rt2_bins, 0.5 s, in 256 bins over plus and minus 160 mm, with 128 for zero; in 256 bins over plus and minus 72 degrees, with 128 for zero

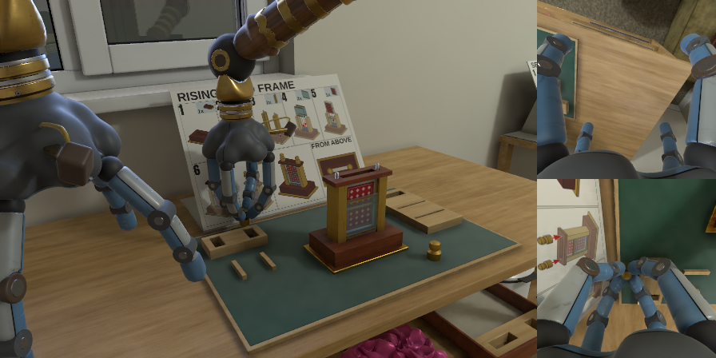R 796 -158 801, 0 0 -100, -64 77 0, 14, tips 0 -17 178, 16 0 179, 0 17 179, -17 0 179. L 547 144 906, 1 -10 -99, -83 56 -7, 195, tips 0 110 179, 110 0 179, 0 -110 179, -110 0 179. Base. Camera 154 155 1127, 81 -47 -35, -52 -85 -5

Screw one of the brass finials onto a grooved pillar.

0 106 118 184 128 128 151 254 128 128 128 128 128 128 128 128 128 128 128 128 128 128 128 128 128 128 0 128 128 128 128 128 128 128 128 128 128 128 128 128 128 128
